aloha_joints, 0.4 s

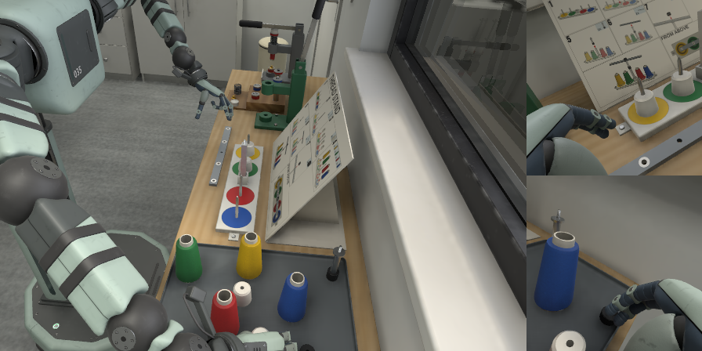R joints 79 55 56 33 -4 -54 -52, 578 -480 835, 1 51 -86, 99 9 6, 50, tips 12 8 104, 20 71 105, 5 71 105, -8 34 55. L joints 122 87 18 134 4 20 -65, 381 222 840, 6 -50 -86, -100 1 -7, 81, tips 13 11 103, 20 -89 104, 5 -89 105, -8 -34 56. Torso joints 715. Base. Camera 558 -787 1430, -1 78 -62, 100 6 7
[2.135, 1.517, 0.310, 2.332, 0.062, 0.355, -1.139, 1.00, 0.013, 0.011, 0.103, 0.020, -0.089, 0.104, 0.005, -0.089, 0.105, -0.008, -0.034, 0.056, 1.375, 0.961, 0.985, 0.585, -0.065, -0.947, -0.910, 0.62, 0.012, 0.008, 0.104, 0.020, 0.071, 0.105, 0.005, 0.071, 0.105, -0.008, 0.034, 0.055, 0.715, 0.000, 0.000, 0.000]

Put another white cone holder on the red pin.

[2.134, 1.516, 0.310, 2.332, 0.062, 0.355, -1.139, 1.00, 0.013, 0.010, 0.103, 0.020, -0.089, 0.104, 0.005, -0.089, 0.105, -0.008, -0.033, 0.056, 1.320, 0.967, 1.011, 0.653, -0.101, -0.859, -0.911, 0.62, 0.013, 0.009, 0.104, 0.020, 0.071, 0.105, 0.005, 0.070, 0.105, -0.008, 0.034, 0.054, 0.715, 0.000, 0.000, 0.000]
